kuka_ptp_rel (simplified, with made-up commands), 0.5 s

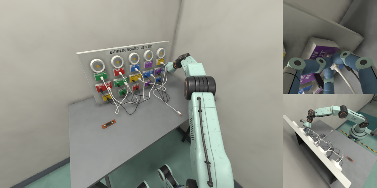R joints 45 45 41 -126 -55 -63, 669 -439 957, 78 4 -63, -63 1 -78, 3, tips 0 -3 139, 11 5 143, -13 5 144. Torso joints 87. Base. Head -31 39. Camera 71 166 1344, 67 -41 -63, -52 -85 0

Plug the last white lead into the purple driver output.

PTP_REL {A1 0.54, A2 -2.20, A3 4.03, A4 1.42, A5 0.68, A6 -2.29}
GRIP(0.0)
SET_thumb({thumb_x 0.0, thumb_y -7.7, thumb_z 3.8})
SET_index({index_x 26.2, index_y 12.6, index_z 20.7})
SET_middle({middle_x -28.4, middle_y 12.3, middle_z 21.0})
SET_base({forward 0.4, left -0.1, turn_left 0.05})
